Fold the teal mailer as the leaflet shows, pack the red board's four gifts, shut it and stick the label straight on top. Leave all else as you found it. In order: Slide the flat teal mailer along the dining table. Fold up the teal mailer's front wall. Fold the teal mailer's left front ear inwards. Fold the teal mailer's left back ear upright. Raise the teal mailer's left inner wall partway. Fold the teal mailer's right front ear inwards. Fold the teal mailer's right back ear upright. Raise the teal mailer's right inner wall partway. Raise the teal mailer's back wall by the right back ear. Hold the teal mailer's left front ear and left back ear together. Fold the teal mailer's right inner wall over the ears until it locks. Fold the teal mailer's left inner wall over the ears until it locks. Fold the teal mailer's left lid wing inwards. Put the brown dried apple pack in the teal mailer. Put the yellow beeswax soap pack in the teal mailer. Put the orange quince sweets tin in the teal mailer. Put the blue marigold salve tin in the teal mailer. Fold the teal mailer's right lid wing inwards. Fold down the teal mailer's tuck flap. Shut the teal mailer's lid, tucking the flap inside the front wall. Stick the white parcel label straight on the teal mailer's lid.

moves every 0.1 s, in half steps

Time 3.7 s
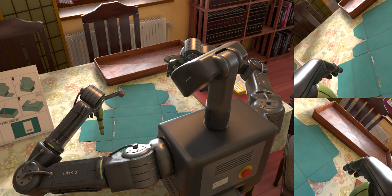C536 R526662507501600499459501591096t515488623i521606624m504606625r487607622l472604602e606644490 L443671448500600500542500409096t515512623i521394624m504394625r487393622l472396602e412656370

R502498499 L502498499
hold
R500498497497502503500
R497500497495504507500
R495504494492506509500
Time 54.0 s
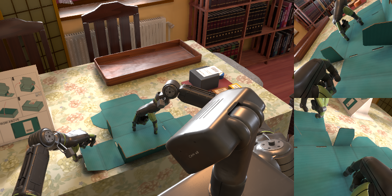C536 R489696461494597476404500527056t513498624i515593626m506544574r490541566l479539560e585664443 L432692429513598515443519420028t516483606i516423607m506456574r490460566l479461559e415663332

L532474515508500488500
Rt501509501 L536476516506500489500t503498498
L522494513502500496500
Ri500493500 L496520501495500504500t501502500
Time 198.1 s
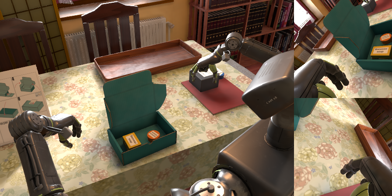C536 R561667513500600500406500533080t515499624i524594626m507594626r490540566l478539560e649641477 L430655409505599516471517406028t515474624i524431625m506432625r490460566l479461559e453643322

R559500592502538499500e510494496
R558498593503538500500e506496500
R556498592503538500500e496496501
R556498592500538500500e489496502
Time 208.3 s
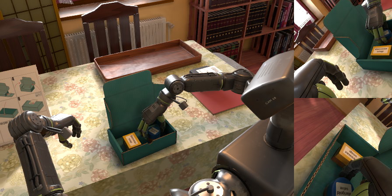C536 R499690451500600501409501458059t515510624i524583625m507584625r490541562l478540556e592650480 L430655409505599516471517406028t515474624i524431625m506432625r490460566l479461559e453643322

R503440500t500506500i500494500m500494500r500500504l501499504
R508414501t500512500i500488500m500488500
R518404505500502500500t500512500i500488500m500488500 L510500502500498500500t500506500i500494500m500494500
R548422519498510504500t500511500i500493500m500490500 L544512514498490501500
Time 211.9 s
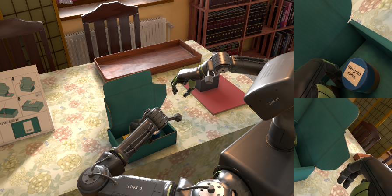C536 R528664486477597510410475536028t515526624i524569625m506568625r490540566l479539560e634643482 L486695445483599496539503408039t515481624i523428625m506426625r490460566l479461559e458655363

R418514492e427502514 Li502493501
R457506463
R494502444500500500500
R509502434500502500500i502505501
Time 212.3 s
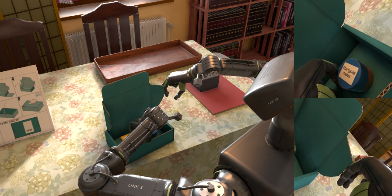C536 R520666482476597510411474538026t515526624i522565625m506568625r490540566l479539560e626643483 L487695446483598496539503408039t513479625i523423626m506426625r490460566l479461559e459656364

R509506431502504499500i503505501 Lt505502500
R499508435502508496500i502504501 Lt505503500
R487506442500512497500 Lt505504500i502500500
R472500450500514500500i500500499 Li502501500
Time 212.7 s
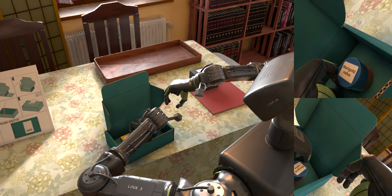C536 R520667468476597511414474544028t515526624i525570626m506568625r490540566l479539560e620644484 L486695446483599497539504408039t514478624i524422626m506426625r490460566l479461559e459656363

R462498459502514499500i499498500m500501500 Lt506504501i501502500
R454494471500514497500i499498500 Lt506505501
R454490484500512497500 Li501503501
R487494501500502500500 Lt506505501i501504501
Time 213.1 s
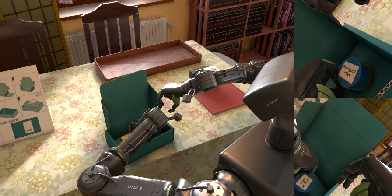C536 R511666462479597514419475553027t515525624i524568626m506568625r490540566l479539560e605642483 L486695446483599497539504408040t514479624i525423625m506426625r490460566l479461559e459656363

R527498519500492500500 Lt504503501i500501500
R547500541500484500500e585500506 Lt502496500i499503500m500502500r500500499l500500499
R549498553500476500500m501501500 Lt501491499i499504499m500504499r500500497l500500497
R562486549500478500500 Lt502492499
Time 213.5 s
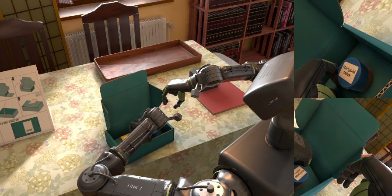C536 R519666469477597511414474543028t515525624i524568626m506569625r490540566l479539560e620643484 L486695446483599497539503408039t513479624i524422625m506428625r490460565l479460558e459655363

R570468534500486500500 L501528492t502493499r500500497
R538442510501500502500m500499500 L501526492499504496500t503495500i500505500r500500497l501499498
R494422490503514503500 L501524492508508493500t503497500m500499501l501499498
R464414484503522503500 L498524491512510492500t503500501i500504500m500498501r500500497l500499498
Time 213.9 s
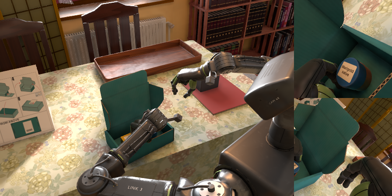C536 R528654473475596512414472542028t515525624i524568626m507568625r490540566l479539560e628638483 L487695446485599500536506407032t512474623i523425625m506429624r490460561l479460555e458656361

R456414486503524503500e420442503 L495522491512510492500t504503501r500499498
R455416491503522503500e425438497 L496522493512510492500t503508502m500497501r500500502l500501502
R454418496504522505500e424438489 L498520494515510492500t503510502i500499500
R445426495504522505500 L498520494516510494500t504511502m500498500
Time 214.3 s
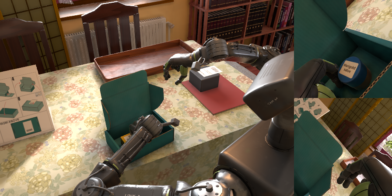C536 R518636471475595518423469555028t515525624i524568626m507568625r490540566l479539560e612626483 L487695445491599511530513406033t513474623i523426625m506426626r490460562l479460556e456658353

R435434496504522505500 L500520494516508494500t504512503r500500502l500500502
R422452499504520505500 L500522494509506495500t504513503r500500502
R412468500504520505500 Lt504514503r500500502l500500502
R408480501504522505500 Lt504515502r500500502
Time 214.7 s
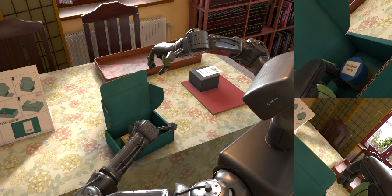C536 R504625470476594524432466565028t515525624i524568626m507568625r490540566l479539560e592616477 L487694445495598519526519406034t514475623i523425625m506426625r490460564l478460558e455659348

R413484501504520505500 Lt504516502
R448490501503512503500 Lt504517502l500500501
R483498502 Lt504518502
Lt504519501
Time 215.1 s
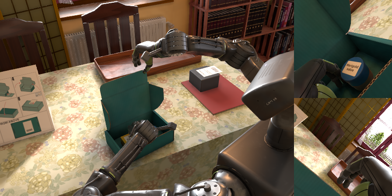C536 R490623470477593528441464572028t515525624i524568626m507568625r490540566l479539560e580613471 L487694445495598519526520406035t515476624i523425625m506426625r490460566l478460559e455659348

R503500503 Lt504520501
R498506501 Lt504520501
R487542501e495516504 L505526496t504521501
R480576496e492530507 L503528497
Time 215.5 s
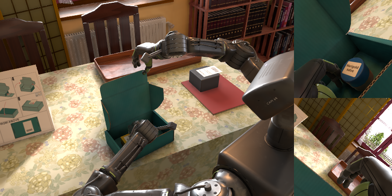C536 R489624471476593529441463572028t515525624i524568626m507568625r490540566l479539560e580615471 L487694446495598519526520406037t515477623i523425625m506426625r490460566l478460559e455659349

R505558466 Lt504522501
R536530431
R545534421i500497499
R543540425i500497499m500495501e496502498 L503530495t505522501
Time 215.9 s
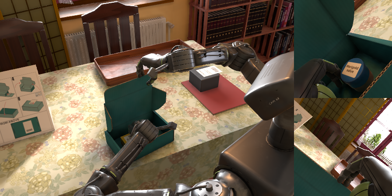C536 R494631459474592531442460571030t515525624i523570626m506571625r490540566l479539560e580616472 L487694446494598519526520406038t515479623i523425625m506426625r490460566l478460559e455659349

R538548432i500497499e500486494
R534550441m500497500e505470490 Lt505522501
R526550456i501502502e504470489
R519536470497500497500i501501501m500501500e503474492 Lt503520501
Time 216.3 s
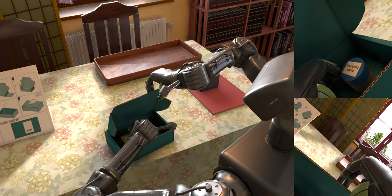C536 R502639446475592529441462571028t515525624i524569625m506568625r490540566l479539560e581611470 L487694446495598519526520406042t517483624i523425625m506426625r490460566l478460559e455659349

R516532478e503478492 Lt502518501
R511536485e499492496 Lt501517501
R506540492i500497500 Lt501516501
R502542499m500497499
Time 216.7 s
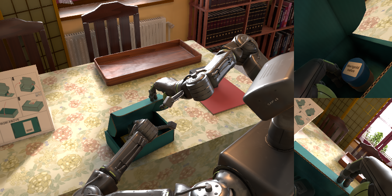C536 R504645442475592529441462571029t515525624i524569626m507570626r490540566l479539560e581609469 L487693446495598519526519405042t517482625i523425625m506426625r490460566l478460559e455659349

R498542504 Lt500516500
R497540508 Lt500516500
R493538514i499500500 Lt500515500
R490534519m499498500 Lt499515500
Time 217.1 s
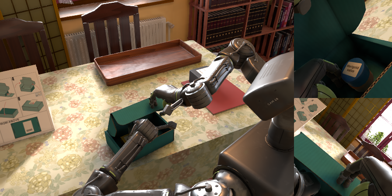C536 R504652443476593529441462571027t515525624i524567626m507569625r490540566l479539560e579613470 L487693446495598519526519405042t516482625i523425625m506426625r490460566l478460559e455659349

R484528527
R481522536m500500501 Lt499514500
R477514541i500501500m500501501e509508508 Lt499514501
R473508545m501502501e509506508
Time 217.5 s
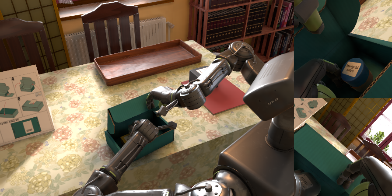C536 R501657448476593529441462571026t515525624i523567625m506566625r490540566l479539560e580616472 L487694446495598519526519405041t516482624i523425625m506426625r490460566l478460559e455659349

R473502545m500503501e508506506 Lt499513501
R479498537 L499532496
R505484496m500504501 Lt499513501
R528466459 Lt499513501
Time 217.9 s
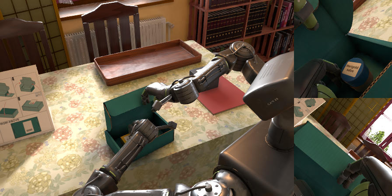C536 R497656453476593529441463571027t515526624i523568625m506568625r490540566l479539560e581616472 L487694446496598518526519405041t516482624i523425625m506426625r490460566l478460559e455659349

R525436459 Lt499512501
R513418481e508452485
R505440496
Rm500499500 Lt498512500
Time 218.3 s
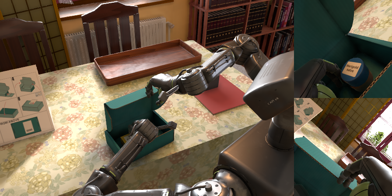C536 R501643447476593529441463571028t515526624i523568625m506570626r490540566l479539560e582608470 L487693445495598519526519405041t516481625i523425625m506426625r490460566l478460559e455659349

R498498504
hold
R498500501 Lt498511501
hold
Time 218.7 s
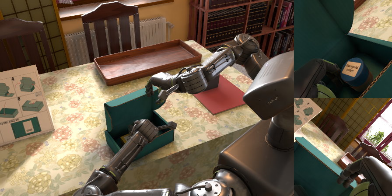C536 R501643448476593529441463571028t515526624i523568625m506569626r490540566l479539560e582608469 L487694446496598518526519405041t516482624i523425625m506426625r490460566l478460559e455659349

Lt498510501
R498502504
Lt498510501
hold
R500500503 Lt497509501
Lt497509502i501501501
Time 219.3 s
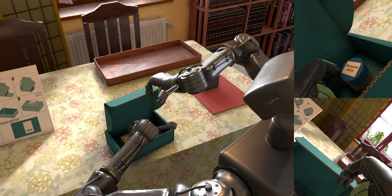C536 R501643448476593529441463571028t515526624i523568625m506569626r490540566l479539560e582608470 L487694445496598518526519405041t516481624i523425625m506426625r490460566l478460559e455659349

R519498515500494500500
R553496539500482500500
R578496559500472500500 Lt497509501
R588494567499470498500e653534547
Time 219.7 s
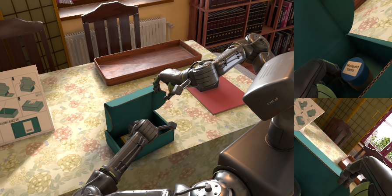C536 R508642452474593527435462566028t515526624i523568625m506569626r490540566l479539560e598612477 L487694445496598519526519405039t516480625i524426626m506426625r490460566l478460559e455659349

R581502565499470498500e652542531 L500510497
R567514564500468500500e642556516 L498470494i500500499
R541532559500468500500e617560506 L501426492
R513546545500466503500e578558501 L507400483t501498499
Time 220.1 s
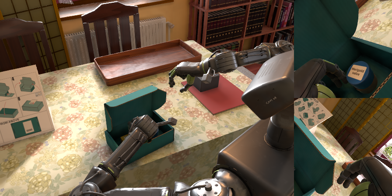C536 R525646468468593519419463546028t515526624i523568625m506569626r490540566l479539560e628623481 L487687445495598518527518405047t513488625i524426625m506426625r490460566l478460559e454655349

R491556535501466504500e548552500 L515404468503496503500t502493499
R480560531502466506500 L524416452501488502500
R474560528501464504500 L532428437503482500500
R473558527501464504500 L537434430503480500500e498452501
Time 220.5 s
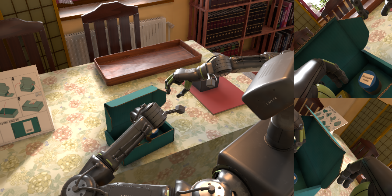C536 R521659475461592510411460523028t515526624i523568625m506569626r490540566l479539560e635633481 L492668435493598519534520408041t515482625i524426625m506426625r490460566l478460559e453646349

R480544523501472504500 L529440442500482500500t500512500i500487500m500487500
R491520511 L515444471497490500500t500524500i500475500m500475500
R498504501 L505446493496494498500t500524500i499477501m500475500
L502446499496496498500t500516499
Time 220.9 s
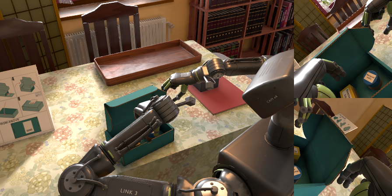C536 R518665478459591505410458512028t515526624i523568625m506569626r490540566l479539560e635635482 L496658428492598518542520411074t515497625i524409626m506409626r490460566l478460559e453637351

L500446497496496498500i500494500
L502446499
L500446500497498500500
L500446500497496500500
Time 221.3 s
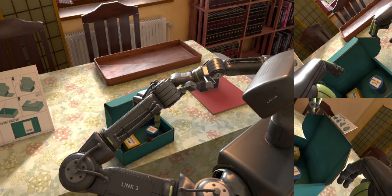C536 R518665478459591505410458512028t515526624i523568625m506569626r490540566l479539560e635635482 L496645428492599515544517412094t514508624i524398626m506399625r490460566l478460559e455630355

L498446501499496498500e509460508
L497448505497496497500e509452498
L491454514496496498500e511456504
L483462526497496500500e511470512
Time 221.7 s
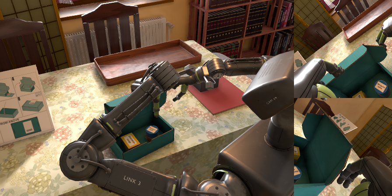C536 R518664478459591505410458512028t515526624i523568625m506569626r490540566l479539560e635636482 L495634430493599513547514413094t514508624i524398626m506399625r490460566l478460559e457621356

L478474535499496498500
L475488541499496498500
L472496541499496498500
L472500541497496500500
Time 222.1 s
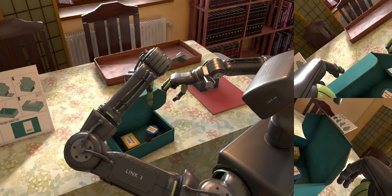C536 R518665478459591505410458512028t515526624i523568625m506569626r490540566l479539560e635636482 L489631439494599510550512414094t514508624i524398626m506399625r490460566l478460559e459619361

L473502542497496500500
L474502544
L473502542499496498500
L472502541499496498500
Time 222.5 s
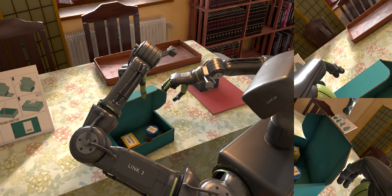C536 R518665478459591505410458512028t515526624i523568625m506569626r490540566l479539560e635636482 L483631448495600508552509415094t514508624i524398626m506399625r490460566l478460559e461620366

L480502531
L491500514500498500500
hold
hold
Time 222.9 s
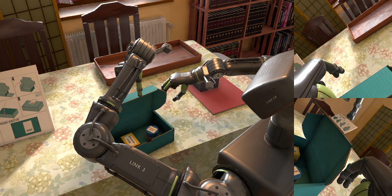C536 R518665478459591505410458512028t515526624i523568625m506569626r490540566l479539560e635636482 L480632453495600507554508416094t514508624i524398626m506399625r490460566l478460559e462620369

hold
hold
hold
R502498496 L500496494
R502496496
